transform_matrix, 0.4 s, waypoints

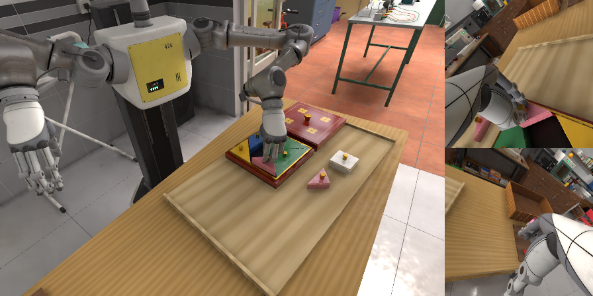R 414 -456 242, 0 0 -100, 93 -37 0, 104, tips 9 -10 133, 25 112 135, 6 113 135, -11 113 131. L 614 43 83, 2 -5 -100, -79 61 -4, 5, tips 16 -37 134, 26 -58 136, 7 -59 135, -11 -46 62. Camera 976 -447 609, -59 50 -63, 67 74 -5
right matrix: 0.368 0.930 -0.004 0.414 0.930 -0.368 0.001 -0.456 -0.001 -0.004 -1.000 0.242; gripper: 0.104; thumb: 0.009 -0.010 0.133; index: 0.025 0.112 0.135; middle: 0.006 0.113 0.135; ring: -0.011 0.113 0.131
left matrix: -0.614 -0.789 0.017 0.614 -0.789 0.612 -0.051 0.043 0.030 -0.044 -0.999 0.083; gripper: 0.005; thumb: 0.016 -0.037 0.134; index: 0.026 -0.058 0.136; middle: 0.007 -0.059 0.135; ring: -0.011 -0.046 0.062

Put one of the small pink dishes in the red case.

right middle: 0.007 0.113 0.135
left matrix: -0.614 -0.789 0.017 0.617 -0.789 0.613 -0.051 0.044 0.029 -0.045 -0.999 0.061; gripper: 0.000; thumb: 0.016 -0.044 0.132; index: 0.025 -0.053 0.135; middle: 0.007 -0.057 0.134; ring: -0.011 -0.046 0.063
